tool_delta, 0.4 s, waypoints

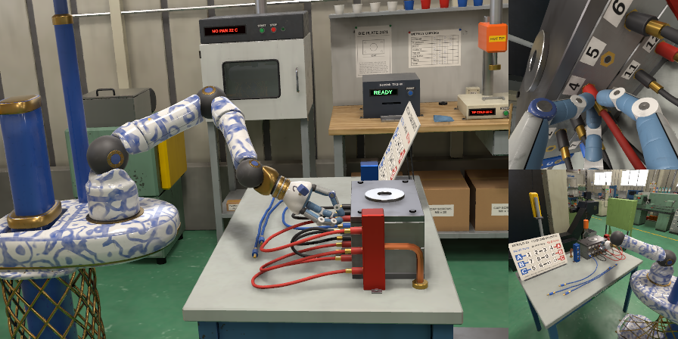R 180 566 1626, 87 46 -14, -46 89 7, 5, tips 0 -7 144, 11 7 146, -10 7 146. Base. Camera 1525, -2 26 97, 100 6 0

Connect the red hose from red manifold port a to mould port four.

R500497507501500500495t500501499i493495496m506495496 B500500500
